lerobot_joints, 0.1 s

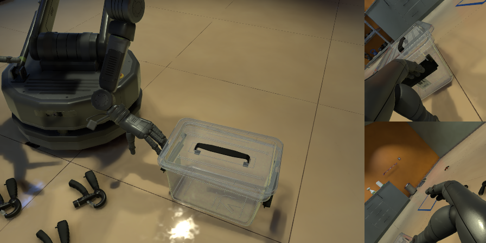R joints -6 21 -19 96 -24 40 109, 343 -64 430, 17 98 -3, 98 -17 13, 96, tips 15 -12 123, 21 106 124, 4 106 125, -13 107 122, -28 104 102. L joints 21 6 -27 48 116 63 -45, 361 314 127, 13 28 -95, -40 -86 -31, 96, tips 15 14 122, 21 -107 123, 4 -107 126, -13 -108 121, -28 -105 102. Torso joints 24. Camera 1126 407 872, -78 2 -62, 1 100 2
{"right_j1.pos": -6.2, "right_j2.pos": 21.4, "right_j3.pos": -19.0, "right_j4.pos": 96.4, "right_j5.pos": -24.1, "right_j6.pos": 39.9, "right_j7.pos": 108.8, "right_grip.pos": 100, "right_thumb_x.pos": 14.9, "right_thumb_y.pos": -12.0, "right_thumb_z.pos": 123.1, "right_index_x.pos": 21.1, "right_index_y.pos": 105.6, "right_index_z.pos": 124.2, "right_middle_x.pos": 3.9, "right_middle_y.pos": 106.3, "right_middle_z.pos": 125.3, "right_ring_x.pos": -12.6, "right_ring_y.pos": 106.7, "right_ring_z.pos": 121.6, "right_little_x.pos": -28.1, "right_little_y.pos": 104.3, "right_little_z.pos": 102.2, "left_j1.pos": 20.7, "left_j2.pos": 5.9, "left_j3.pos": -26.5, "left_j4.pos": 48.3, "left_j5.pos": 116.5, "left_j6.pos": 63.4, "left_j7.pos": -45.0, "left_grip.pos": 100, "left_thumb_x.pos": 15.1, "left_thumb_y.pos": 13.6, "left_thumb_z.pos": 122.5, "left_index_x.pos": 20.8, "left_index_y.pos": -106.8, "left_index_z.pos": 123.4, "left_middle_x.pos": 4.1, "left_middle_y.pos": -106.6, "left_middle_z.pos": 125.6, "left_ring_x.pos": -12.6, "left_ring_y.pos": -108.0, "left_ring_z.pos": 120.9, "left_little_x.pos": -27.8, "left_little_y.pos": -105.3, "left_little_z.pos": 101.5, "t1.pos": 24.2}

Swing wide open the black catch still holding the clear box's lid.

{"right_j1.pos": -6.2, "right_j2.pos": 21.4, "right_j3.pos": -19.0, "right_j4.pos": 96.4, "right_j5.pos": -24.1, "right_j6.pos": 39.9, "right_j7.pos": 108.8, "right_grip.pos": 100, "right_thumb_x.pos": 14.9, "right_thumb_y.pos": -12.0, "right_thumb_z.pos": 123.1, "right_index_x.pos": 21.1, "right_index_y.pos": 105.6, "right_index_z.pos": 124.3, "right_middle_x.pos": 3.9, "right_middle_y.pos": 106.3, "right_middle_z.pos": 125.3, "right_ring_x.pos": -12.6, "right_ring_y.pos": 106.7, "right_ring_z.pos": 121.6, "right_little_x.pos": -28.1, "right_little_y.pos": 104.3, "right_little_z.pos": 102.2, "left_j1.pos": 16.8, "left_j2.pos": 5.8, "left_j3.pos": -26.8, "left_j4.pos": 56.5, "left_j5.pos": 115.5, "left_j6.pos": 68.1, "left_j7.pos": -48.0, "left_grip.pos": 100, "left_thumb_x.pos": 15.0, "left_thumb_y.pos": 13.5, "left_thumb_z.pos": 122.5, "left_index_x.pos": 20.8, "left_index_y.pos": -107.4, "left_index_z.pos": 123.9, "left_middle_x.pos": 4.1, "left_middle_y.pos": -106.7, "left_middle_z.pos": 124.5, "left_ring_x.pos": -12.6, "left_ring_y.pos": -107.8, "left_ring_z.pos": 120.9, "left_little_x.pos": -27.9, "left_little_y.pos": -105.4, "left_little_z.pos": 101.5, "t1.pos": 24.1}
